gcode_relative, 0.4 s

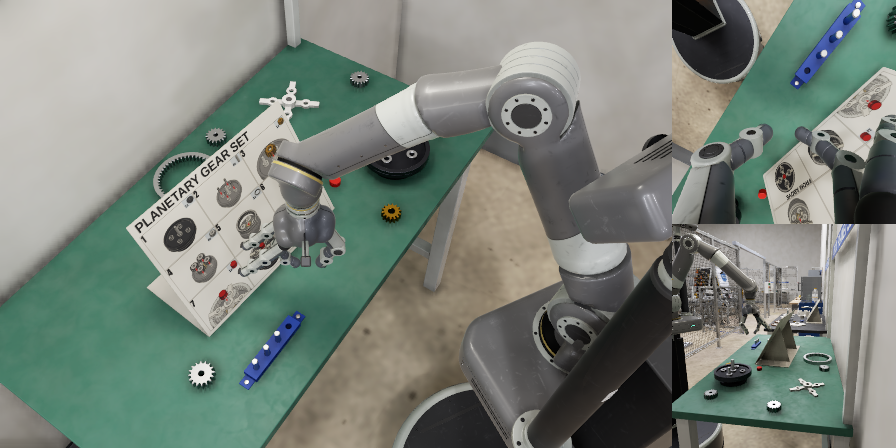R 436 341 141, 0 0 -100, 40 92 0, 29, tips 0 -27 175, 30 123 159, 0 25 178, -30 123 159. Base. Camera -195 558 1199, 53 -23 -82, -41 -91 -1

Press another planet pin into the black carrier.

G91 G1 X-53.8 Y71.8 Z-23.2 A0.0 B0.0 C0.0 S29.6
